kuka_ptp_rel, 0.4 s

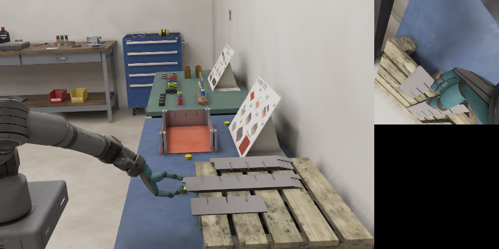R joints 64 54 78 134 -135 50 -76, 534 24 941, 100 -2 0, 0 0 -100, 18, tips 13 24 104, 20 54 105, 5 55 105. Torso joints 532. Base. Camera 531 -953 1444, 3 95 -32, 100 -4 -3

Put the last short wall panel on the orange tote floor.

PTP_REL {A1 -5.56, A2 6.66, A3 -8.50, A4 -2.30, A5 -9.90, A6 2.75, A7 3.92}
